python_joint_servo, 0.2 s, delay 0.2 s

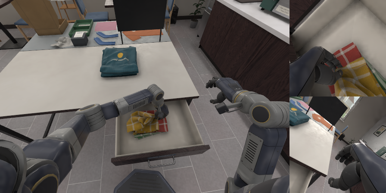R joints 63 24 -45 128 35 -82 -5, 469 -254 1021, 40 7 -91, 90 15 40, 52, tips 15 13 124, 21 80 126, 4 80 125, -13 81 122, -27 83 109. L joints 1 52 -72 57 56 -69 -26, 478 -39 744, -9 38 -92, -21 90 39, 0, tips 16 -44 123, 21 -58 125, 4 -56 124, -12 -52 122, -27 -54 109. Torso joints 576. Base. Head 5 52. Camera 108 6 1431, 61 5 -79, 9 -100 0
right.servo_j([1.108, 0.415, -0.780, 2.242, 0.611, -1.429, -0.087])
right.gripper.move(0.052)
right.move_thumb(0.015, 0.013, 0.124)
right.move_index(0.021, 0.080, 0.126)
right.move_middle(0.004, 0.080, 0.125)
right.move_ring(-0.013, 0.081, 0.122)
right.move_little(-0.027, 0.083, 0.109)
left.servo_j([0.023, 0.910, -1.261, 0.988, 0.970, -1.206, -0.462])
left.gripper.move(0.000)
left.move_thumb(0.016, -0.044, 0.123)
left.move_index(0.021, -0.058, 0.125)
left.move_middle(0.004, -0.056, 0.124)
left.move_ring(-0.012, -0.052, 0.122)
left.move_little(-0.027, -0.054, 0.109)
torso.move(0.576)
base.move(0.000, 0.000, 0.000)
head.move(0.087, 0.907)

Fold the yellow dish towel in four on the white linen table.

right.move_index(0.021, 0.081, 0.126)
right.move_middle(0.004, 0.081, 0.125)
right.move_little(-0.027, 0.084, 0.109)
left.servo_j([-0.084, 0.939, -1.235, 0.860, 0.990, -1.180, -0.473])
left.move_thumb(0.018, -0.059, 0.116)
left.move_index(0.020, -0.046, 0.121)
left.move_middle(0.004, -0.052, 0.123)
